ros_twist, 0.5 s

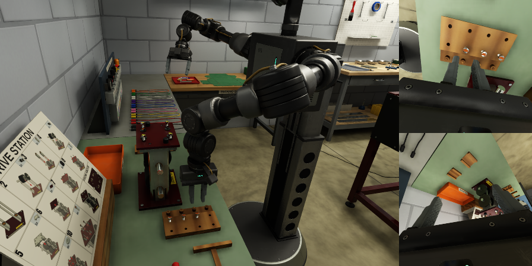R 455 -333 1122, 25 40 -88, -85 53 0, 100. L 498 343 854, -1 0 -100, 100 -2 -1, 26. Camera 667 950 1394, -24 -87 -43, -97 24 4

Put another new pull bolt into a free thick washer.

right_twist: {linear: {x: 0.000, y: 0.000, z: 0.000}, angular: {x: 0.00, y: 0.00, z: 0.00}}
right_gripper: {position: 0.100}
left_twist: {linear: {x: -0.001, y: 0.002, z: -0.041}, angular: {x: 0.00, y: -0.01, z: 0.01}}
left_gripper: {position: 0.026}
